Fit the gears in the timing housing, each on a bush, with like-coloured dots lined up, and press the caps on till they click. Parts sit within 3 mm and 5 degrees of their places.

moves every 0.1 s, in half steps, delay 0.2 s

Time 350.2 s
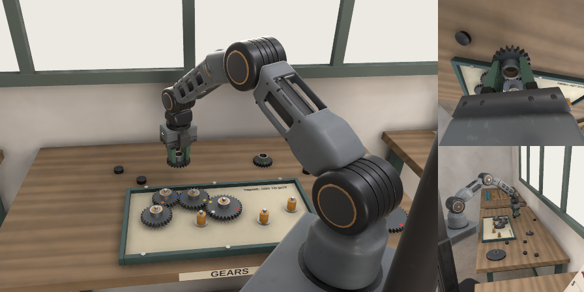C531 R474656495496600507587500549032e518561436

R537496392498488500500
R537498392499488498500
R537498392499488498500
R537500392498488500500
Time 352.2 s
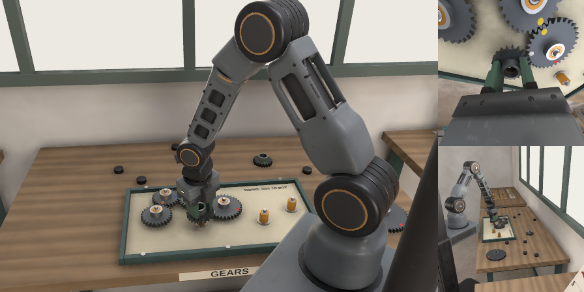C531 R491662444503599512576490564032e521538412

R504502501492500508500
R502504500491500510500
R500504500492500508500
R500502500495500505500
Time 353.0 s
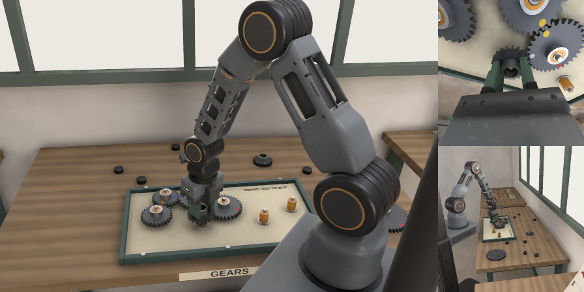C531 R491663445496600505576500565032e523539415

R500512500
R500518500
R498518500
R500512498
R500506500
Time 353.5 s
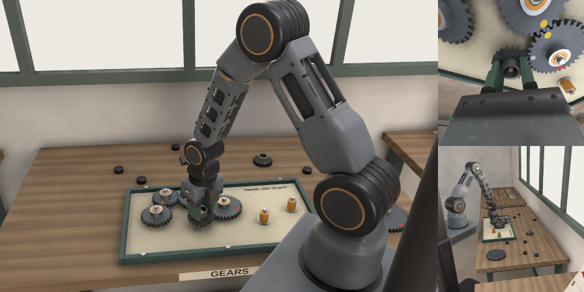C531 R491665445496600505576500565032e522540416

hold
R500500500
hold
R500504500
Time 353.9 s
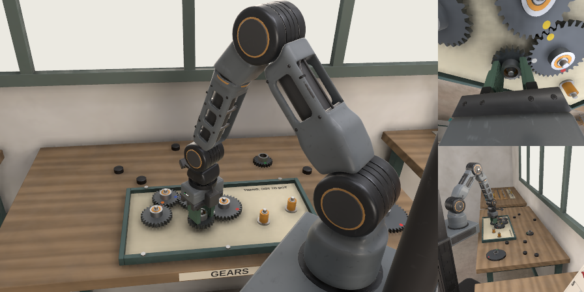C531 R491667445496600505576500565032e521541417

R500510500
R500512500
R500508500500500500513
hold
R500504500
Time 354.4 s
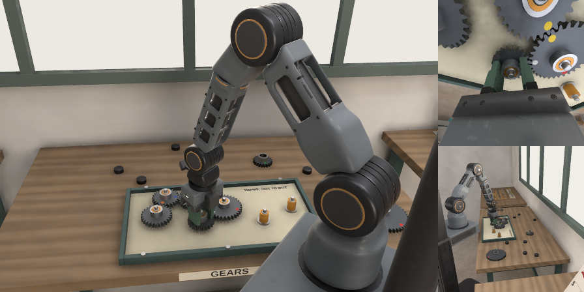C531 R491669445496600505576500565033e520542417

hold
hold
hold
hold
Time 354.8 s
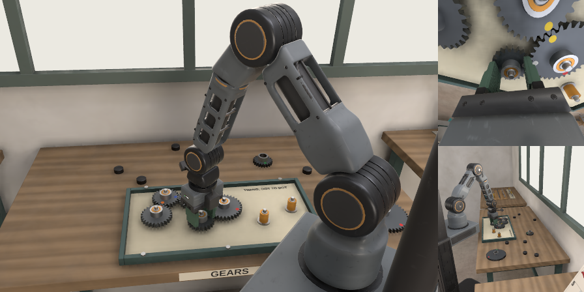C531 R491669445496600505576500565045e520542417

hold
R500470500
R508440502
R540430515500498500500
R577442532498498500504
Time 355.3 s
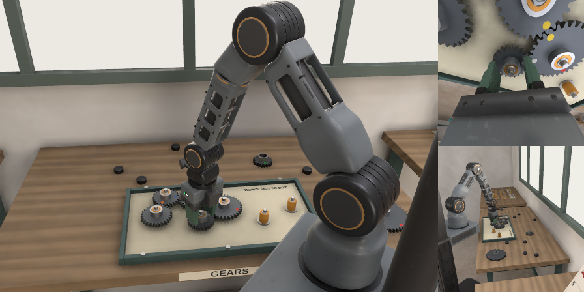C531 R491665445496600505576500565045e521541416

R606464541
R620484540499498498500
R627496537
R630500534499498498500
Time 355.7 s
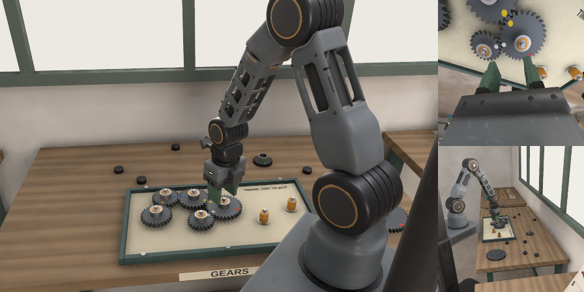C531 R508655451496600504575501566045e534533413

R631502528499498498500
R632502522499496498500
R634506516
R633508512499498496500
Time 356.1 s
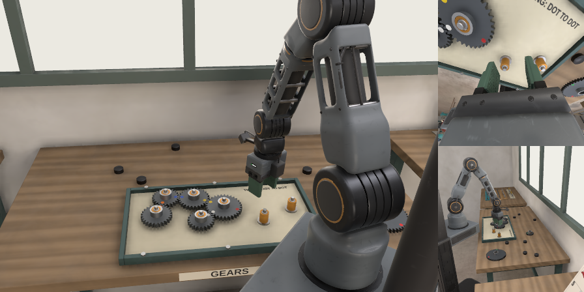C531 R535654458496600503574501567049e547531416

R634510508499498496500
R633510504
R635516500499498498500
R636520498499496496500
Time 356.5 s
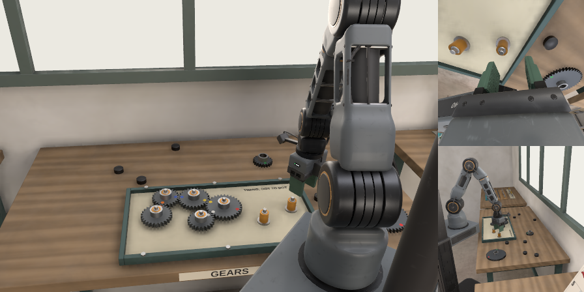C531 R562656460498600502573500568049e559531419

R633522494
R631520491499498498500
R630520489499498498500
R628522487499498496500
